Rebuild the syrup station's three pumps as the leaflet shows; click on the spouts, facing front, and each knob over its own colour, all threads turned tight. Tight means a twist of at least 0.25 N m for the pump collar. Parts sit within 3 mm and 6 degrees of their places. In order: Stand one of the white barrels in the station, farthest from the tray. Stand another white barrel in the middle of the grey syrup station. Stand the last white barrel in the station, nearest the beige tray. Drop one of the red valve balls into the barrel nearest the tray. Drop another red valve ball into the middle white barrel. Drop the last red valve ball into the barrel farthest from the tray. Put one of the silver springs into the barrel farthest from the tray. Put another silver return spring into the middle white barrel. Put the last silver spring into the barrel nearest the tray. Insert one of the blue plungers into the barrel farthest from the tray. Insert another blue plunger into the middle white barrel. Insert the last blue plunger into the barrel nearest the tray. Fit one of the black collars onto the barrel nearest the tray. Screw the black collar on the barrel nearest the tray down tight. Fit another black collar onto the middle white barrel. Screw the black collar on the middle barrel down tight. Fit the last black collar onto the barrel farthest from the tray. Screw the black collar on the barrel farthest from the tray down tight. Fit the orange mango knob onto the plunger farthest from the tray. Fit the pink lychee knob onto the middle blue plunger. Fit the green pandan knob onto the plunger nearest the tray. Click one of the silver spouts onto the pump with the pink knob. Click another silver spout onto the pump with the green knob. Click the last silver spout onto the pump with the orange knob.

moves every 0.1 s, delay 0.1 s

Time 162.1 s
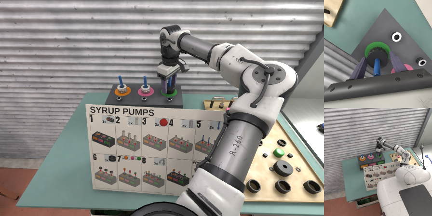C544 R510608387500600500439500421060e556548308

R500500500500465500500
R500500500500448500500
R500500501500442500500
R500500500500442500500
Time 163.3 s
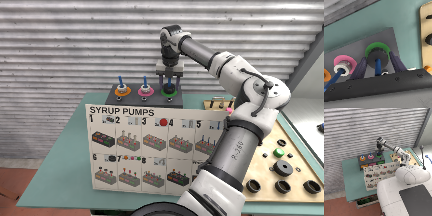C544 R511608387500600500600500495060e558557310

R500501500500441500500
R500500500500441500500
R500500500500441499500
R500500500500441499500
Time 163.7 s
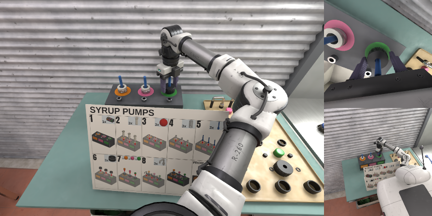C544 R511608387500600500571500571060e558560310

R500500500500441500500
R500500500500441500500
R500500500500441500500
R500500500500441500500
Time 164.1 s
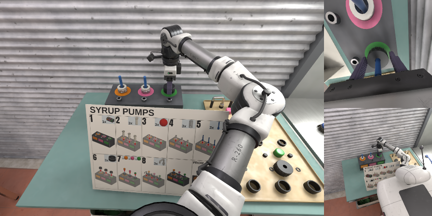C544 R511608387500600500495500600060e559563311

R500500500500441500500
R500500500500442499500
R500500500500441499500
R500500500500441500500
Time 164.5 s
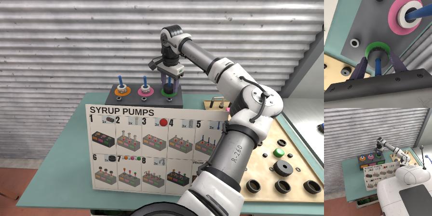C544 R511608387500600501423500564060e559564311

R500500500500441500500
R500500500500454500500
R500500500500476499500
hold
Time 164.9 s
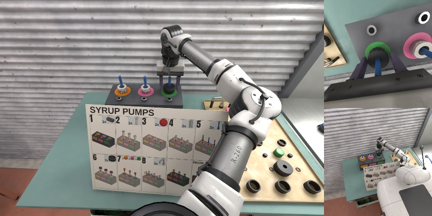C544 R510608387500600500400500497060e559566311

hold
R500500500500500500460
R500500500500500500460
R500500500500500500460
hold
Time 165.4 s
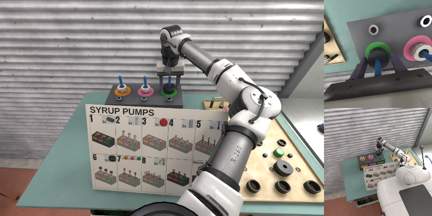C544 R510608387500600500400500495054e559566311

R501500500500500500490
R501500500500500500490
R501500500500512500490e499503502
R500500500500534500500
R500500500500551500500
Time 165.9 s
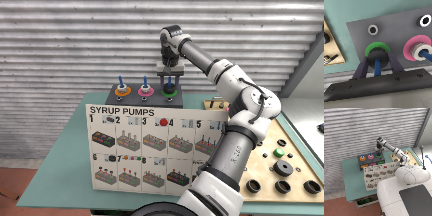C544 R510608387500600500400500500051e559566312

R500500500500557500500
R501500500500557501500
R501500500500557501500
R500500500500557501500
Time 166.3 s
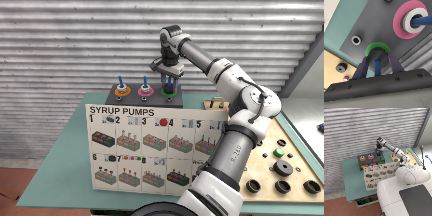C544 R510608387501600500427500568051e558565311

R500500500500557501500
R500500500501557501500
R500500500501558500500
R500500500501558500500
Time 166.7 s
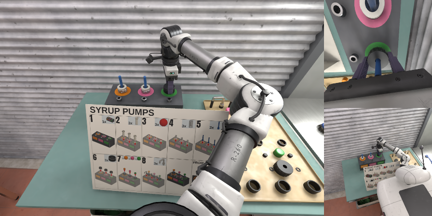C544 R510608387500600500499500600051e558563311

R500500501501557500500
R500500501501557500500e501497498
R500500501501557500500
R500500501501557500500
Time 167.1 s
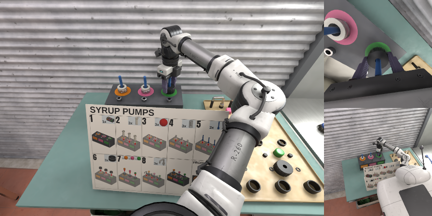C544 R510608387500600499572500569051e558561311

R500500501501557500500
R500500501501558500500
R500500501501558500500
R500500501501557500500
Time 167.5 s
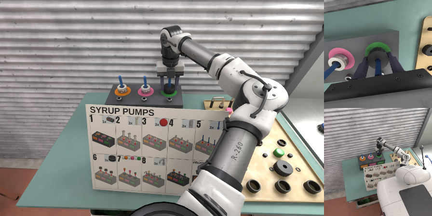C544 R510608387500600500600500496051e558559310

R500500501501557500500
R500500501500557500500
R500500501500557500500e499495499
R500500501500545500500
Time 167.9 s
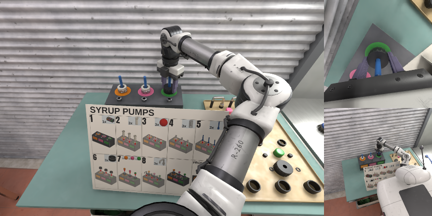C544 R510608387500600500566500425051e558555309

R500500501500524499500
R500500500
R499500500500502500500
hold
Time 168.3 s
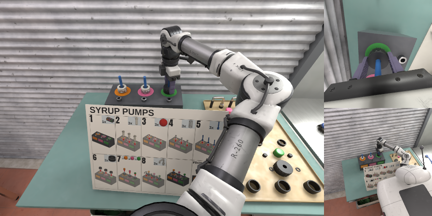C544 R511608387500600500531500405051e557554309

R499500500500513500500
R498500500500535500500
R499500500500541500500
R499500500500527500500
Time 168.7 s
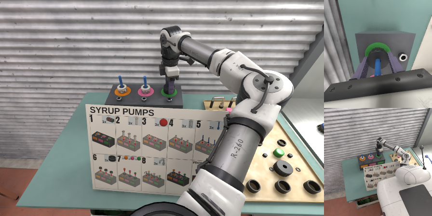C544 R511608387500600500512500401050e557553309

R501500501500512500490
R502500500501505501490
R502500500501504501490
hold
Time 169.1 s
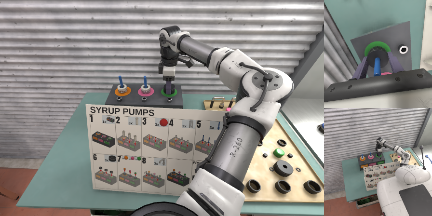C544 R510608387500600500492500400052e557552309

hold
R502500500500503499500
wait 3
R503500500500502500512
hold
hold
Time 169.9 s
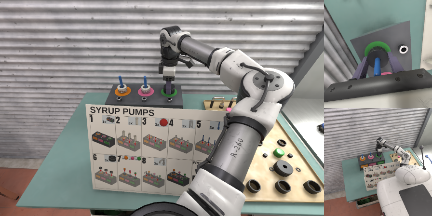C544 R510608387499600500491500400052e557552309

R502500500500501499500
R500500500
hold
hold
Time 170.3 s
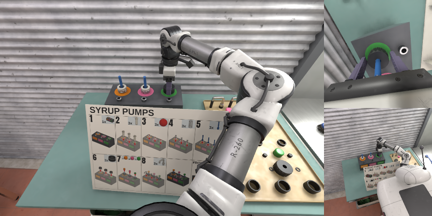C544 R511608387500600500490500401063e557552309

hold
R500484500
R502471499
R510474497500497500500
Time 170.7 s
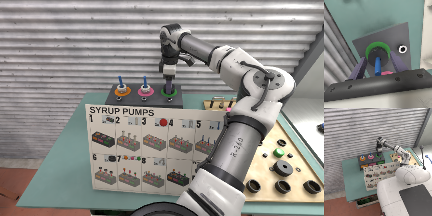C544 R511604387500600500490500401063e556551308

R519490494500494500505
R530507491500492500500
R537518489500490500500
R544525487500488500500
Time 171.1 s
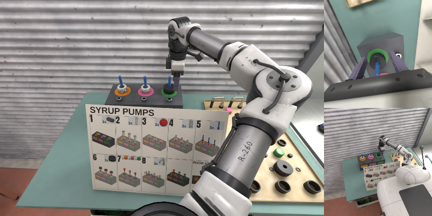C544 R520602384500600500498500400067e560549305

R547528486500486500500
R549530485500485500500
R550530485500485500500
R550529485500486500500
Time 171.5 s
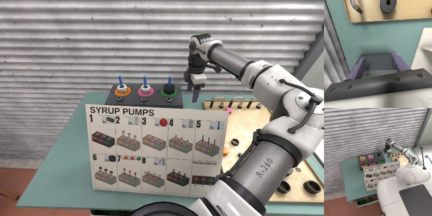C544 R539614378500600501519501402068e571555295

R550528485500486500500
R550529485500486500500
R549528485500486499500
R543525487500488499500
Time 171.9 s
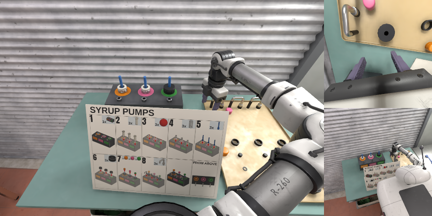C544 R559626372500600500538501408068e580562285

R534520490500490500500
R520512494500494500500
hold
hold
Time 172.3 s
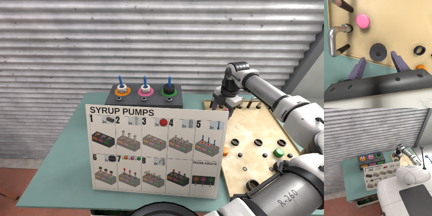C544 R571632368500600501549501413068e584567279

hold
hold
R501509501
R501517501e501512502
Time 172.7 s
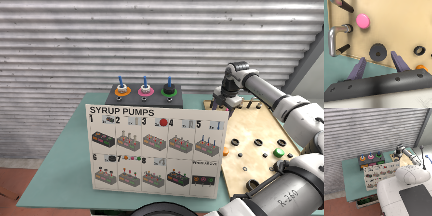C544 R571632369500600501549501413068e585567279

R501521500
R501518500
R500512500
R500504500
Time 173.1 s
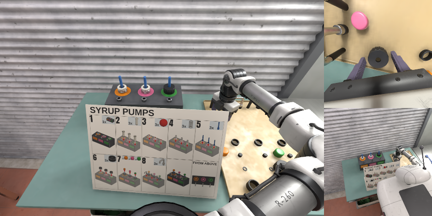C544 R571640369500600500549500413068e585572279

hold
R501500500500500500460
R500500500500500500460
R500501500500500500460
hold
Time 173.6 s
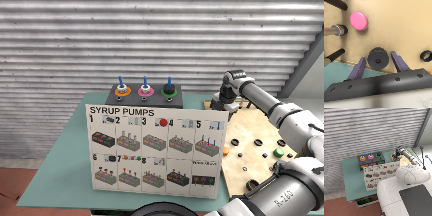C544 R571641369500600500549500413068e585572279

hold
R500500500500500500460
R500500500500500500490
R500500500500500500490
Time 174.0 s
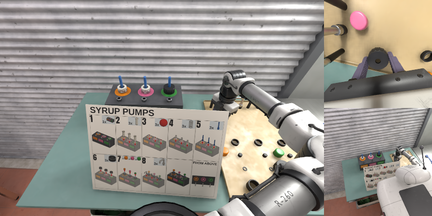C544 R571641369500600501549501413052e585572279

R500500500500500500490
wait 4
R496486500500498500500
R490472499500494500500
R477463498500487500500
R465465497499481500500
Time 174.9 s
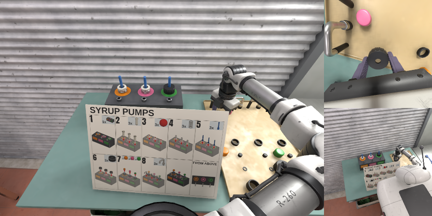C544 R569634368500600501554501416052e585569279

R457466498499476499500
R454468499499474500500
R454469500500474500500
R454469502500474501500
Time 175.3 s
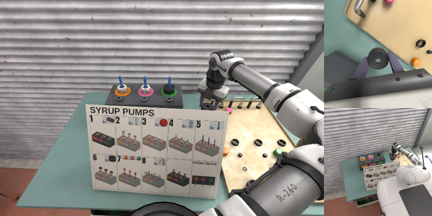C544 R551620368500600500579500438052e582562282

R454469504500474500500
R454469506500473500500
R454470507500473500500
R454471508499472500500
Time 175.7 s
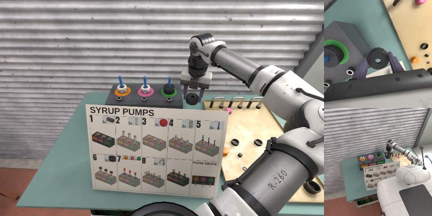C544 R533607369500600501596500472052e577556289

R454472510499472500500
R453473512500472500500
R453474515500472500500
R454474516500472500500
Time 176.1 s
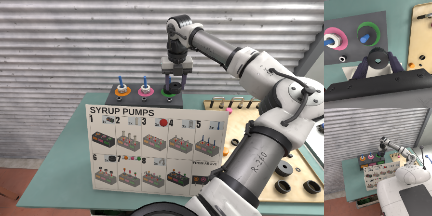C544 R513596374500600500599500512052e567552299

R454475517500472500500
R454476519500472501500
R456479520500473501500
R460484520501475500500
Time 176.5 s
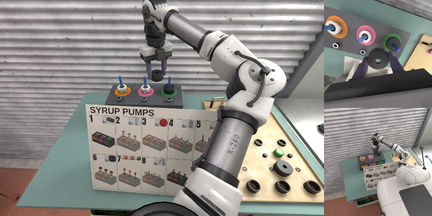C544 R495586381500600499587500550052e551549311

R469499516501481500500
R480515511501487500500
R492528506500494500500
R498530503
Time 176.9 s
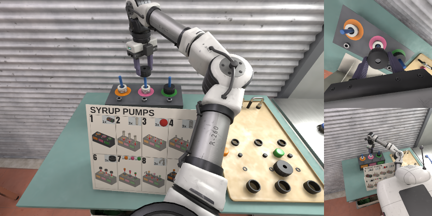C544 R483587387500600500572500570052e539549319

R500520501
hold
hold
hold
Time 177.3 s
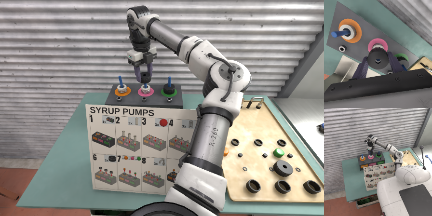C544 R483594387500600500572500570052e540553320

R500507500
R500515500
R500520500
R500519500
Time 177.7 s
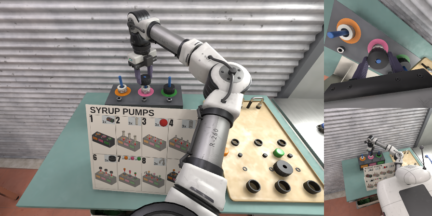C544 R483598387500600500572500570052e541554320

R500516500
R500512500
R500507500
hold
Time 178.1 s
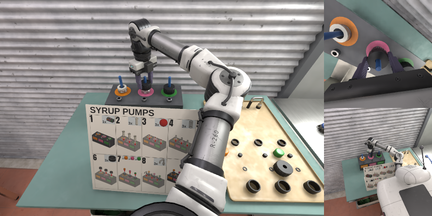C544 R483604387500600500572500570052e542558320

hold
hold
R500504500
R500508500
R500507500
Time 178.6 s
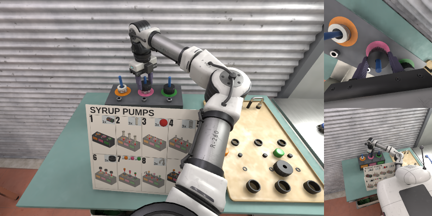C544 R483605387500600500572500570052e542558320

hold
hold
R500500500500522500500e500501500
R500500500500545500500
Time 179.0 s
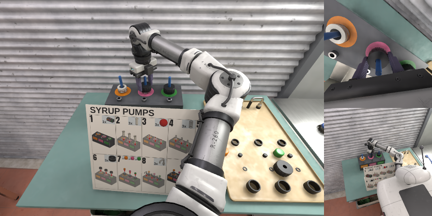C544 R483606387500600500573500568052e543559320

R500500500500556500500
R500500500500557500500
R500500500500557500500
R500500500500557500500
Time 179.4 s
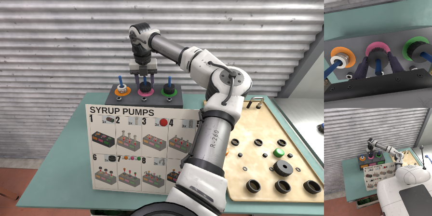C544 R483606387500600500600500497052e542557320

R500500500500557500500
R500500500500557500500
R499500500500557500500
R499500500500557500500e498494499
